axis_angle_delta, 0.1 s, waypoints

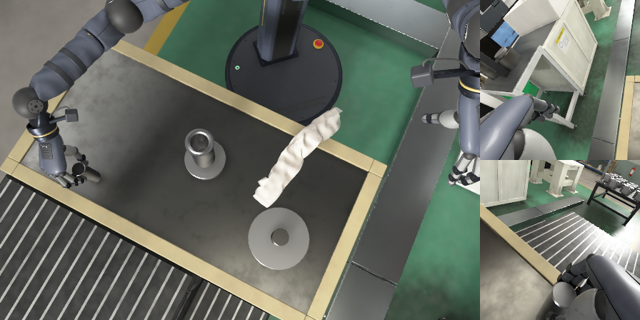R 355 -769 93, 15 27 -95, 90 -43 3, 28, tips 14 27 124, 21 70 126, 4 71 125, -13 63 122, -28 66 109. L 629 -51 453, 0 0 -100, -100 0 0, 96, tips 15 12 123, 21 -106 124, 4 -106 125, -13 -107 122, -28 -104 102. Camera 687 -443 1093, -22 8 -97, 31 95 1

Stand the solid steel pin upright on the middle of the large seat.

right position: 1.4 1.9 6.2; rotation: -0.34 -0.33 0.88 0.5; gripper: 1.4; thumb: 0.3 2.5 -0.9; index: -0.1 -1.7 -0.5; middle: 0.1 -0.9 -0.3; ring: 0.0 0.0 0.0; little: 0.0 0.0 0.0
left position: -0.1 0.2 0.1; rotation: -0.84 -0.54 -0.02 0.1
